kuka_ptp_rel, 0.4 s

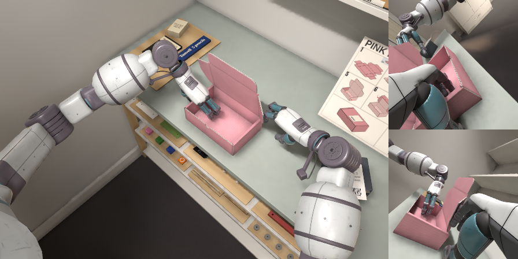R joints 86 23 -37 74 99 -62 -57, 887 7 911, 17 52 -84, 15 83 54, 46, tips 21 25 153, 29 91 155, 5 91 154. L joints 82 43 -37 81 88 -79 -72, 833 285 824, 25 -1 -97, -3 100 -2, 79, tips 21 -8 153, 30 -108 154, 6 -108 155. Torso joints 354. Base. Camera 339 -283 1780, 35 45 -82, 72 -69 -7

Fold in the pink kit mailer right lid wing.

R: PTP_REL {A1 3.00, A2 -0.50, A3 -4.78, A4 4.34, A5 -5.42, A6 0.30, A7 -1.26}
R: GRIP(46.0)
L: GRIP(81.7)
